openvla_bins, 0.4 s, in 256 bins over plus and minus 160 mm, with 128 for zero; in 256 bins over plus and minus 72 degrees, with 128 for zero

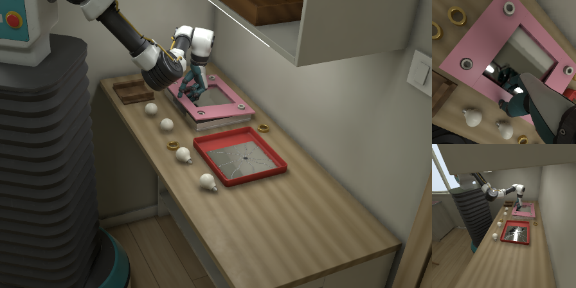R -124 -173 1999, -69 72 9, 58 47 67, 11, tips 15 43 122, 24 71 125, 6 68 125, -10 43 56, -22 42 51. Base. Camera 1033, 6 -83 -55

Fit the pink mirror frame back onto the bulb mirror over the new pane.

128 130 129 135 136 116 114 128 109 129 128 137 128 128 137 128 128 128 130 128 127 130 128 128 128
